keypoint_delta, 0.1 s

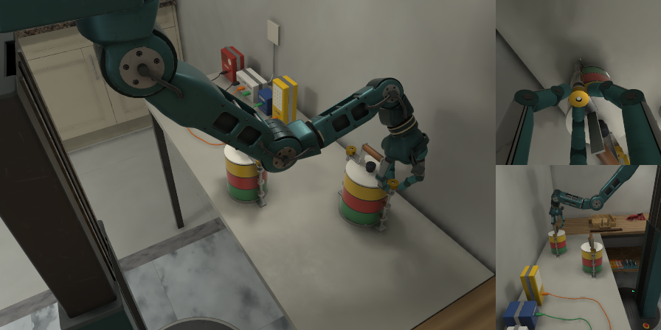R 335 681 697, 0 100 -1, -86 0 50, 26, tips 0 -20 153, 20 12 153, -18 10 153. Base. Camera 860, -2 66 75, 100 4 0

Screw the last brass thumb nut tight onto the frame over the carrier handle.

R500501501480501504518501495t500506496i489494495m511494494 B500500500
